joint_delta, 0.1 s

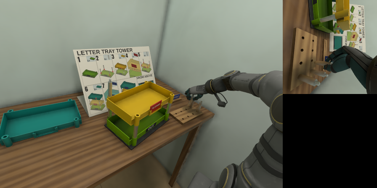R joints 79 -9 19 118 52 47 -123, 348 -297 91, 21 -49 -85, 92 39 0, 9, tips 12 30 105, 18 52 105, 3 50 103. Torso joints 326. Camera 172 360 450, 52 -68 -51, -75 -66 12

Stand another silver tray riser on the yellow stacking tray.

R551442474470483634500491t500508498i500498499m501496498
